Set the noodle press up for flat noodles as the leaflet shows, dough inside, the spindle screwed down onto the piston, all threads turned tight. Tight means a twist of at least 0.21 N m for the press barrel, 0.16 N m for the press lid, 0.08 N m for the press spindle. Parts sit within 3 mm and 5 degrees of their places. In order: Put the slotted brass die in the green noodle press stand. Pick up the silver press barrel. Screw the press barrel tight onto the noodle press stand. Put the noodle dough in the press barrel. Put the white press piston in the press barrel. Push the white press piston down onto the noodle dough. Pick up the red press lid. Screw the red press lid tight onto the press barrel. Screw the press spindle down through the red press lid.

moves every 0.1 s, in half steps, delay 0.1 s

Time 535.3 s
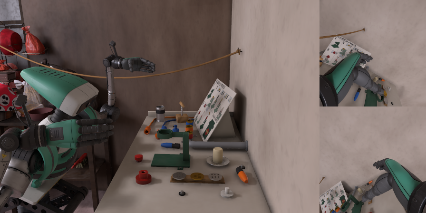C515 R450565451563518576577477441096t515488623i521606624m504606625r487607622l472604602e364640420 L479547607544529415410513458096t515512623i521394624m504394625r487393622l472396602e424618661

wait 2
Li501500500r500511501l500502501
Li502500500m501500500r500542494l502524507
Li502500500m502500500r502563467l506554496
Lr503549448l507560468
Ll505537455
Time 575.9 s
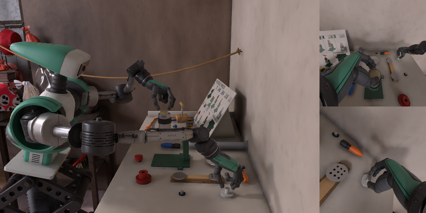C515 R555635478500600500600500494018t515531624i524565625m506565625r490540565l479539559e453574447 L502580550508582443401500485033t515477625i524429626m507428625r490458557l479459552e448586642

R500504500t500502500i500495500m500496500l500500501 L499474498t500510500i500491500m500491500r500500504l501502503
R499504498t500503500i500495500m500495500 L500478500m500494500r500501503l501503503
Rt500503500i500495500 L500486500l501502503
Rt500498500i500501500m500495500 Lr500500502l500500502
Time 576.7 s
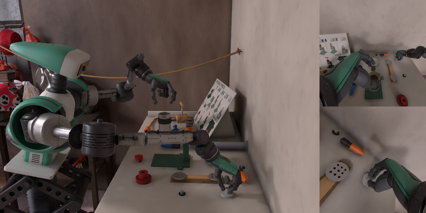C515 R555636478500600500600500494010t515534624i523558626m506558625r490540565l479539558e453574447 L502575550508582443401500485053t515487625i524420626m507419625r490459563l479462558e449583641

R500490500m500499499r500500497l500500497 L502498506502500499500r500500502
R500474500 L510494518506498495500l500499501
R495444507500498500500t501504499m500498500r500501498l500501498e495472497 L521496537516494484500t500497500i500502500m500501500r500501501e487484516
R486412517500494500500e491460492 L533506561531488471500t501493499i500504499m499503499r500500499l500499498e478482529
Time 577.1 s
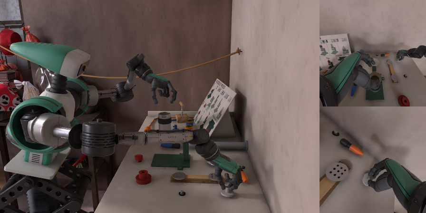C515 R555634478500600500600500494010t515534624i524559625m506559625r490540561l479539555e453574446 L503574551510583445401502485053t515487625i524420626m507419625r490459565l479461559e449583641

R473394533500492500500t501505499i499497499r500501499l500501499e485456489 L540514579542482460500t500499500i500501500m500501500r500500501l501500500
R463394549500492500500m500498499r500501498e484456490 L545518588548480452500t500501500m500501500l500500501
R455396561500490500500t501506499i499496499m500497499l500501499 L549520592543482458500t500501500i500500501
R448404572501490502500t501506498l500501499 L553524600532486476500i500501500
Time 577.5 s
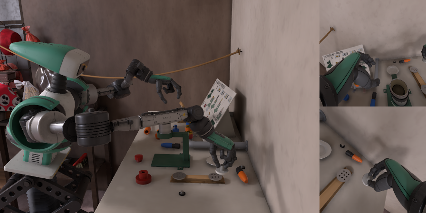C515 R550613485501600500600499499010t515534624i524559625m506558625r490541560l479540554e450564444 L513577569539588473408534479048t515484625i524421626m506421625r490459566l479461559e443580649

R444412579501488502500r499501499l500500499 L554524604522490486500t500498499i500502499m500501500
R440418584500488500500r499501499 L552524608518492493500t500499500m500502500e450504543
R439426588498488501500e497460515 L549524611515494496500t500499500i500501500m500501500e452500536
R435432594500488503500e501458523 L547522612515494496500t500495500i500503500m500502500r500500498l501500498e456502529
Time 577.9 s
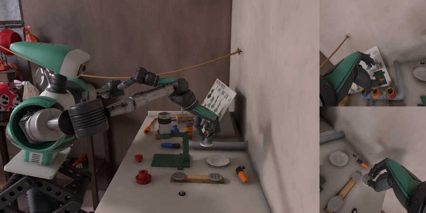C515 R538594501501600500600499508009t515534624i524559625m506558625r490542558l478541553e448557444 L525582592552585494415550480045t515483624i524423625m506422625r490459566l478461560e433582657

R432438596501488502500e502462524 L544522612515494496500t500499500i500500501m500501500r500501500l501500500e462502524
R431448598501488502500e505466527 L542524611516494497500t500495500i500502500m500503500r500500499l500500499e466500521
R431454598501490502500e506466535 L537524612517494496500t499500500i500501500m500502500r500500501l500500501
R429458599501490502500 L533520614517496496500t500498500i500503500m500501500l500501500
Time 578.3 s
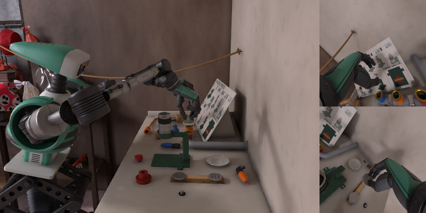C515 R521579524500600500598500517009t515534624i524559625m506558625r490542558l478541553e448546452 L536588620554584507418554483039t515479624i524425626m506425625r491460565l479461559e423582664

R426468599500490500500 L527522616517496499500t500501500i500501500m500501500l500500501
R428476595500492500500 L521522618517496499500
R444490573e505478537 L514522619516498500500t500499500i500502500
R465508542501496502500e502488521 L507522620517498504500t500494499i500504499m500502499r500500498l500500498
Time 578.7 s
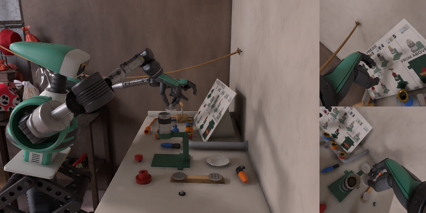C515 R505573545501600500597499524009t515534624i524559625m506558625r490542558l478541553e450541461 L542593647554582520418557488038t515480624i524426626m506426625r491460566l479461560e417582666

R483514517 L498520619520494514500t500499500i500501500m500500501r499500500l500500499
R495510504 L489518617524490532500t500496500i500502500m500502500r500500499l500500499
L478518607525490542500t500501500i500500501m500501500r500500501l500500501
L466520596523490543500t500499500i500501500e512486495
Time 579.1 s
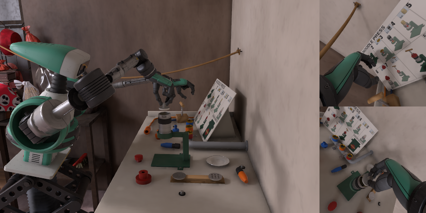C515 R502575549500600500597500525009t515534624i524559625m506558625r490542558l478541553e450540462 L540598673538586535410543492032t515476624i524429625m506428625r490460565l478461559e417581667

L465524574517492533500t500502501m500501501e504488499
L477524538510496518500
L490522513505498509500t500501500i500499500m500501500
hold
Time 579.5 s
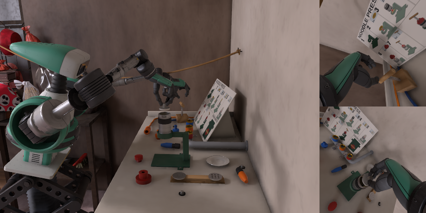C515 R502575549500600500597500525009t515534624i524559625m506558625r490542558l478541553e450540462 L533603687519587545404526492033t515477625i524430625m506429626r490460566l478461560e417580667

hold
L499498498
hold
R497502500
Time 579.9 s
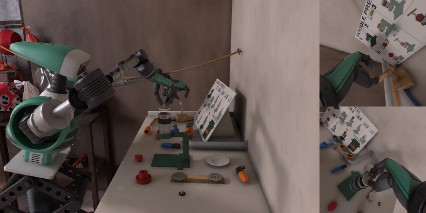C515 R502575549500600500597500525009t515534624i524559625m506558625r490542558l478541553e450540462 L533604687518587546403524491033t515477624i524429625m506429625r490460566l478461560e417580666

R496510498
R496518498
R496520498
R497520500
